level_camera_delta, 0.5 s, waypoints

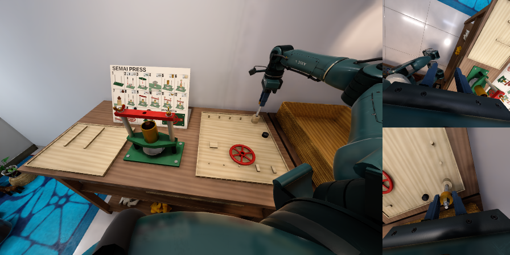R 352 329 556, 1 100 0, 29 0 96, 29. L -368 164 78, 0 100 0, 1 0 100, 42. Base. Head -24 42. Camera 465, 0 67 74, 100 0 0

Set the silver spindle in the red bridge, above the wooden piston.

R354423448499432501471 L500500499
